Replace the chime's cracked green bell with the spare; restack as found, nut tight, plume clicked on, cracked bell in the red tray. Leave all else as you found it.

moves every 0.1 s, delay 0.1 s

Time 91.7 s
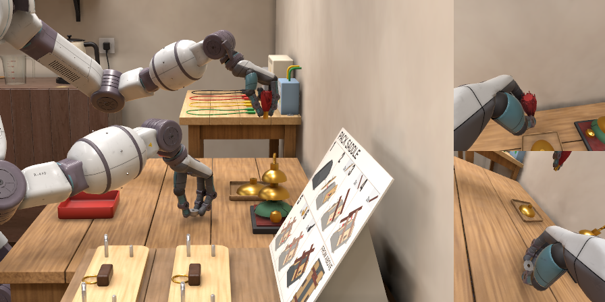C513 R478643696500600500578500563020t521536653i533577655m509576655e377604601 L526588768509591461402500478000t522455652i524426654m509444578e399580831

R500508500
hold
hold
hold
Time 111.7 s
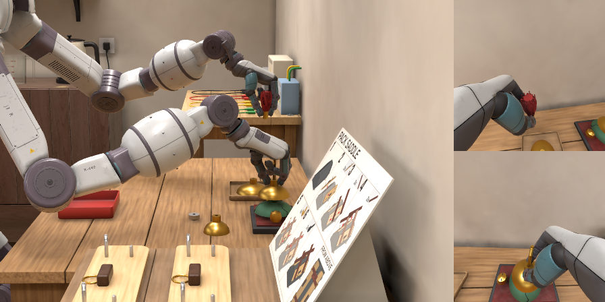C513 R531620691512591539595500470004t521541653i524576655m509554585e399609632 L526588768509591460402500478000t522455653i524426654m509444578e399580831

R500498500m500500496
R500491500
R500483500
R500476500m500501498
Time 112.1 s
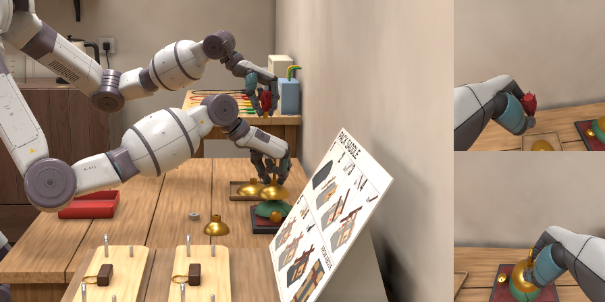C513 R531618691512591539595500470004t521541653i524576655m509554581e399609632 L526588768509591460402500478000t522455653i524426654m509444578e399580831

R500472500
R500471500
R500471500t503514496m500501499
R500471500
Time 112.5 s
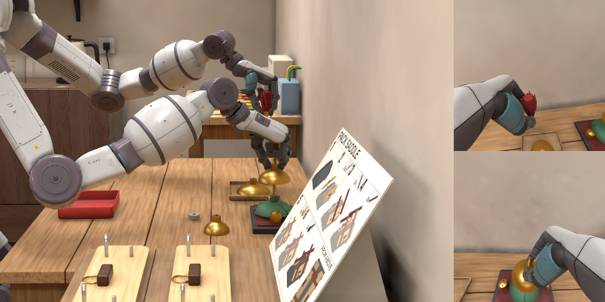C513 R531607691513591539595500470004t521541653i524576655m509555580e403606632 L526588768509591460402500478000t522455653i524426654m509444578e399580831

R500471500
R500471500
R500471500
R500471500e514489497
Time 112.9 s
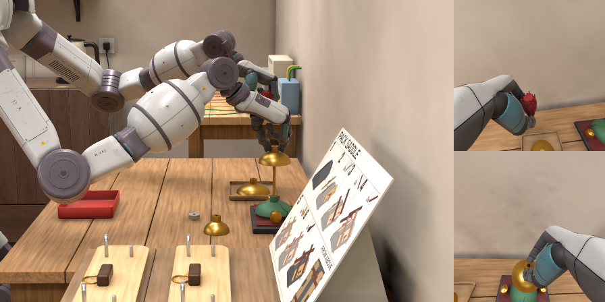C513 R531595691513591539595500470005t521541653i524576655m509556579e408603633 L526588768509591460402500478000t522455653i524426654m509444578e399580831

R500471498
R499477487
R499484473
R498495459
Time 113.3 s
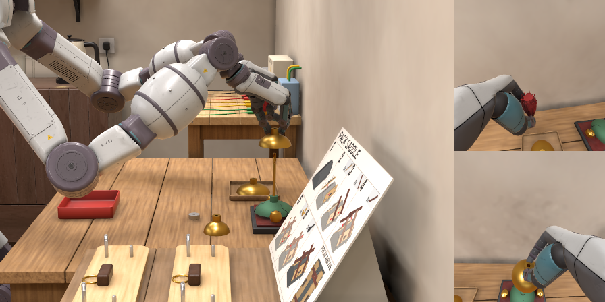C513 R531584689512591539595500470005t521541653i524576655m509556579e413599631 L526588768509591460402500478000t522455653i524426654m509444578e399580831

R497505451500501500500
R497520451500503500500
R498531458500505500500
R498542466500506500500
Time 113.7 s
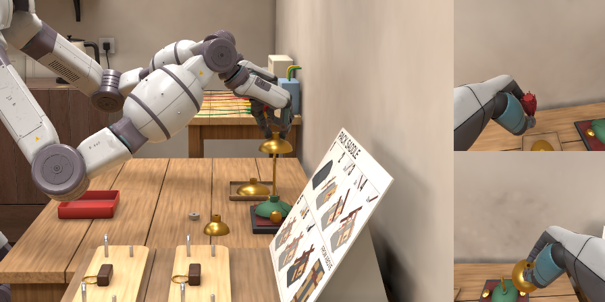C513 R530586670513591539595500468005t521541653i524576655m509556579e407599621 L526588768509591460402500478000t522455653i524426654m509444578e399580831

R498546471500507500500
R497549473500508500500
R497549474499508500500
R498549475499507500500
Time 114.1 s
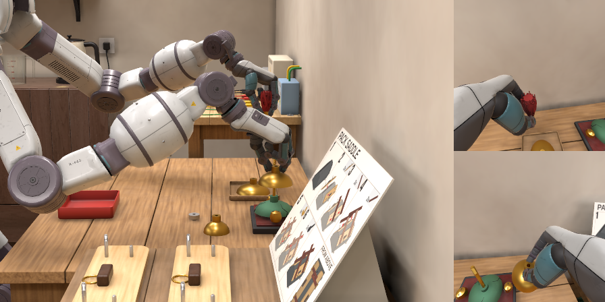C513 R529605657516591538591500459005t521541653i524576655m509556579e395605617 L526588768509591460402500478000t522455653i524426654m509444578e399580831

R498548477500506500500e478510498
R498546484500505500500e481509500
R499542492e485508503
R500533498
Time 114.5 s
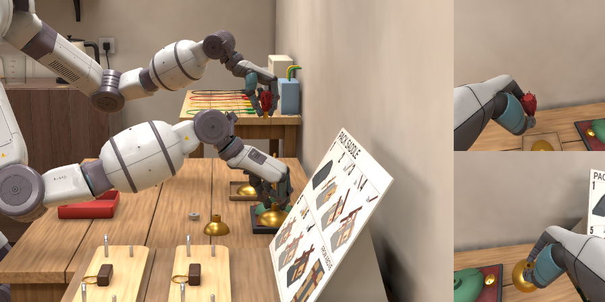C513 R529628647519591536587501451005t521541653i524576655m509556579e385610617 L526588768509591461402500478000t522455653i524426654m509444578e399581831

R500525500
R500516500
R500510501t503510497i502489497
R500505500t501504499i501496499
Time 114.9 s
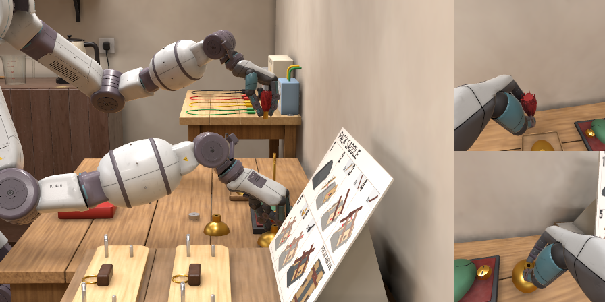C513 R529637647520591536587500451005t521541653i524576655m509556579e383611618 L526588768509591461402500478000t522455653i524426654m509444578e399581831

Rt500499500i500501500
hold
Rt500499500
Rt500499500i500501500
Rt500497500i500503500
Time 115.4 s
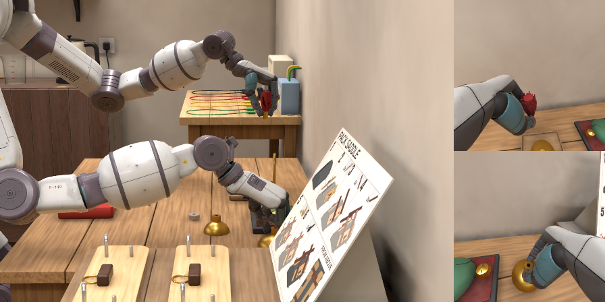C513 R529638647520591535587500451008t521539653i524578655m509556579e383612619 L526588768509591460402500478000t522455653i524426654m509444578e399581831

Rt500493500i499507500m500499503
Rm500500507
Ri499504500m500500507
Rm500500508
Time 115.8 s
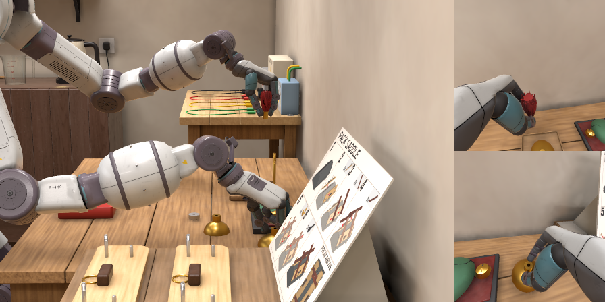C513 R529638647520591535587500451017t521533653i523584655m509555583e383612619 L526588768509591460402500478000t522455653i524426654m509444578e399581831

Rm500500503
Rm500500503
Rm499500503
hold
Rm500500503
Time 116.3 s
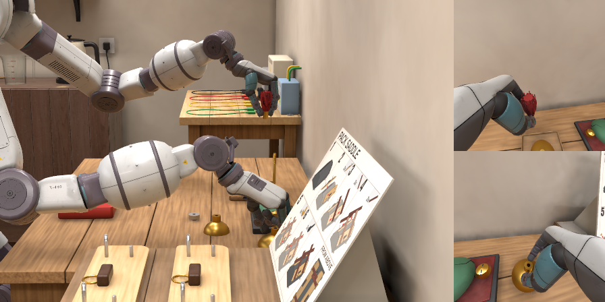C513 R529638647520591535587500451018t521532653i523585655m509555590e383612619 L526588768509591460402500478000t522455653i524426654m509444578e399581831

Rm500500502
R500499500
R500493500
R499485501m500500501
R498477507500498499500
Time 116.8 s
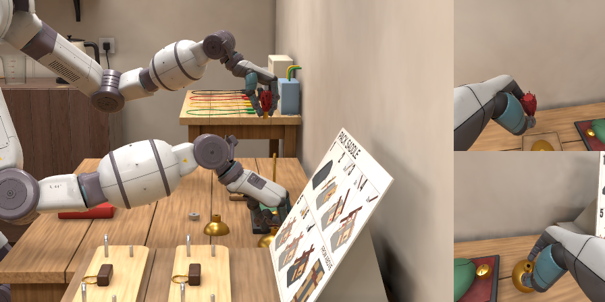C513 R529636647520591535587500451018t521532653i523585655m508555592e383611618 L526588768509591460402500478000t522455653i524426654m509444578e399581831

R497472515500496500500
R496474528500493500500
R494480539500490500500
R494488546500489501500
